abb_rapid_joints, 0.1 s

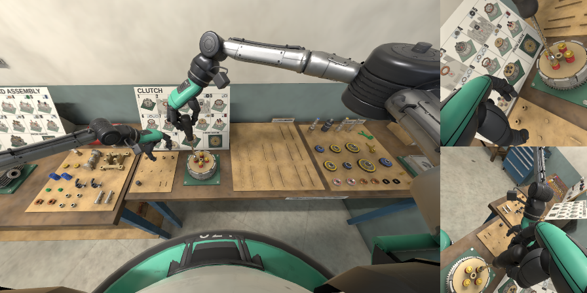R joints 92 20 -91 83 118 -64 -49, 429 80 274, 0 -1 -100, -27 96 -1, 22, tips 11 30 123, 22 67 125, 5 67 124, -12 62 122, -28 64 109. L joints 64 70 -86 111 68 -37 10, 446 215 113, -2 0 -100, -80 60 1, 60, tips 15 -9 124, 23 -84 126, 6 -84 125, -10 -41 66, -21 -39 59. Torso joints 409. Base. Head -3 51. Camera 80 -5 594, 62 -3 -78, -5 -100 0
T_ROB_R: MoveAbsJ [91.6,19.7,-90.6,82.9,117.6,-64.2,-48.7], vmax, fine, tool0;
T_ROB_R: g_MoveTo 21.7;
T_ROB_R: Set_thumb [10.5,30.2,123.0];
T_ROB_R: Set_index [22.1,67.1,124.8];
T_ROB_R: Set_middle [4.6,66.7,124.3];
T_ROB_R: Set_ring [-12.0,61.6,121.9];
T_ROB_R: Set_little [-27.7,63.5,109.2];
T_ROB_L: MoveAbsJ [63.6,69.9,-86.1,111.1,67.9,-37.4,9.9], vmax, fine, tool0;
T_ROB_L: g_MoveTo 60.0;
T_ROB_L: Set_thumb [14.9,-9.2,124.4];
T_ROB_L: Set_index [23.2,-84.3,125.8];
T_ROB_L: Set_middle [6.4,-84.1,125.0];
T_ROB_L: Set_ring [-9.6,-40.5,65.6];
T_ROB_L: Set_little [-21.5,-38.6,59.4];
Set_torso [409.4];
Set_base [0.0,0.0,0.0];
Set_head [-2.9,50.9];

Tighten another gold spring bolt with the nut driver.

T_ROB_R: MoveAbsJ [93.1,22.8,-92.7,88.8,113.1,-57.3,-35.7], vmax, fine, tool0;
T_ROB_R: g_MoveTo 6.9;
T_ROB_R: Set_thumb [19.9,60.4,110.1];
T_ROB_R: Set_index [20.3,46.3,117.7];
T_ROB_R: Set_middle [4.8,56.5,121.0];
T_ROB_R: Set_ring [-12.1,62.0,121.9];
T_ROB_R: Set_little [-27.7,63.9,109.3];
T_ROB_L: MoveAbsJ [63.7,69.8,-86.1,111.0,68.1,-37.5,9.8], vmax, fine, tool0;
T_ROB_L: g_MoveTo 60.1;
T_ROB_L: Set_thumb [15.0,-8.8,124.3];
T_ROB_L: Set_index [23.2,-84.4,125.7];
T_ROB_L: Set_middle [6.4,-83.9,125.1];
T_ROB_L: Set_ring [-9.6,-40.3,65.8];
T_ROB_L: Set_little [-21.4,-39.1,59.2];
Set_base [0.1,0.2,0.0];
Set_head [-3.0,50.8];
